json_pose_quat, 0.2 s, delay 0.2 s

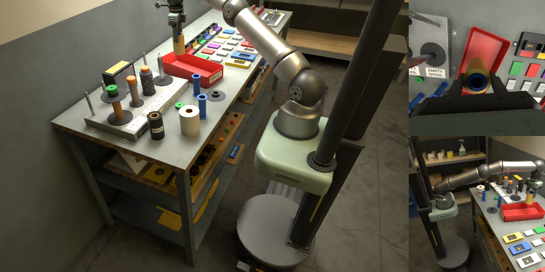R 687 -290 1051, 0 0 -100, 21 -98 0, 57. Base. Camera 21 812 1546, 32 -67 -67, -91 -42 -1
{"arm": {"position": [0.687, -0.290, 1.051], "rotation": [0.000, -0.994, -0.107, 0.002], "gripper": 0.057}, "base": [0.000, 0.000, 0.000]}

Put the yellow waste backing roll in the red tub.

{"arm": {"position": [0.686, -0.307, 0.968], "rotation": [0.000, -0.994, -0.107, 0.001], "gripper": 0.053}}
